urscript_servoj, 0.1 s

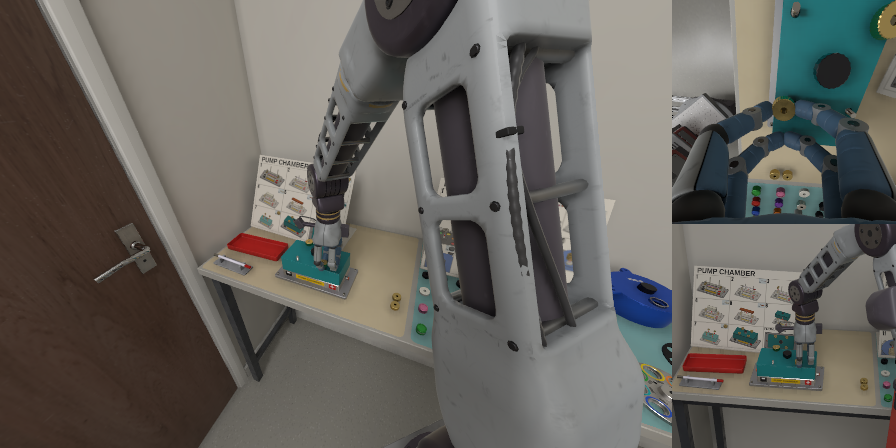R joints -4 22 117 0 41 36, 756 30 100, 0 0 -100, 85 -53 0, 19, tips 18 -17 146, 18 18 146, -18 5 142, -18 -6 142. Torso joints 410. Base. Head -18 33. Camera 297 162 541, 80 -26 -54, -31 -95 0
servoj([-0.0648, 0.3858, 2.0341, -0.0033, 0.7215, 0.6275])
rq_move(216)
set_thumb([0.018, -0.017, 0.146])
set_index([0.018, 0.018, 0.146])
set_middle([-0.018, 0.005, 0.142])
set_ring([-0.018, -0.006, 0.142])
set_torso([0.410])
set_base([0.000, 0.000, 0.0000])
set_head([-0.3185, 0.5739])

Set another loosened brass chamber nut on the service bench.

servoj([-0.0590, 0.3997, 2.0069, -0.0030, 0.7336, 0.0973])
rq_move(246)
set_thumb([0.018, -0.003, 0.140])
set_index([0.018, -0.002, 0.138])
set_middle([-0.018, -0.005, 0.137])
set_ring([-0.018, 0.004, 0.137])
set_base([0.000, 0.000, 0.0003])
set_head([-0.3163, 0.5740])
